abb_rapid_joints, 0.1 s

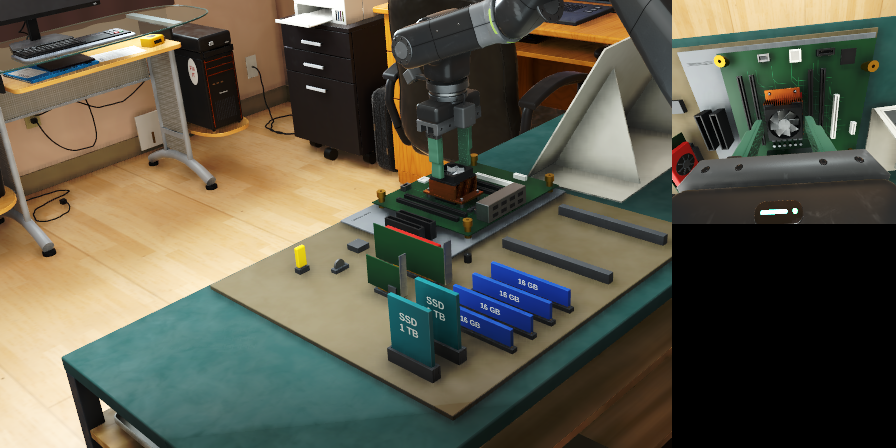R joints 3 55 54 0 71 -2, 706 -98 90, 0 0 -100, -1 -100 0, 59. Torso joints 475. Base. Camera -230 970 670, 69 -58 -43, -68 -73 -10
MoveAbsJ [2.9,55.3,54.0,-0.1,70.6,-2.1], vmax, fine, tool0;
g_MoveTo 58.9;
Set_torso [474.9];
Set_base [0.0,0.0,0.0];

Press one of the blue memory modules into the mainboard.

MoveAbsJ [2.9,55.3,54.1,-0.1,70.6,-2.2], vmax, fine, tool0;
